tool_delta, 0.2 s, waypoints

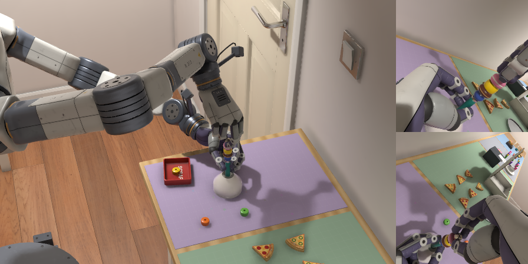R 63 1007 1199, 0 100 0, 55 0 -83, 8, tips 14 34 124, 25 56 126, 6 57 125, -10 43 56, -22 42 51. L 65 1098 1204, 10 21 -97, -99 1 -10, 6, tips 16 -35 125, 25 -55 126, 6 -56 125, -10 -43 56, -22 -42 51. Camera 1973, -1 63 77, 100 1 0

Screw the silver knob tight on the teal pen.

R499501499500500453506t500496500i500504500m500505500r500500500l501499501 L500500500500500500494t502482494i497512495m499507497r500500500l500500500
